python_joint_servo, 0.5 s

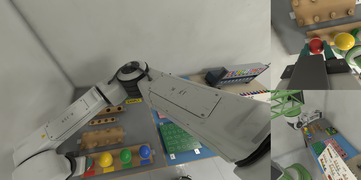R joints 1 76 -104 95 -112 82 -57, 649 326 94, 13 -6 -99, -41 -91 0, 49. Torso joints 540. Base. Camera 505 152 617, 53 -35 -77, -55 -83 0
arm.servo_j([0.019, 1.332, -1.818, 1.662, -1.960, 1.435, -0.992])
arm.gripper.move(0.049)
torso.move(0.540)
base.move(0.000, 0.000, 0.000)

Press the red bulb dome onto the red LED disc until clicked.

arm.servo_j([0.031, 1.329, -1.802, 1.676, -1.960, 1.450, -0.999])
arm.gripper.move(0.040)
